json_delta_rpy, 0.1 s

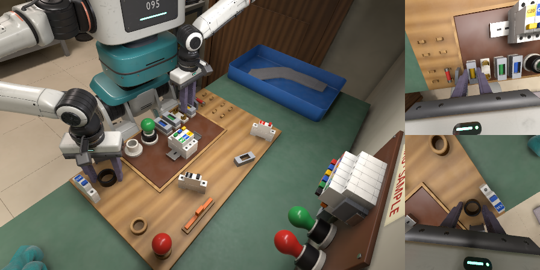R 356 -350 34, 0 0 -100, -64 -77 0, 60. L 297 15 53, 1 0 -100, 10 -100 0, 25. Base. Camera 765 -440 613, -43 52 -74, 71 70 8

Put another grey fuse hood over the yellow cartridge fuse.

{"right": {"position": {"x": -0.2, "y": 0.4, "z": -0.5}, "grip": 0.16}, "left": {"rotation": {"roll": 0.2, "pitch": 0.0, "yaw": 0.0}, "grip": 0.31}}
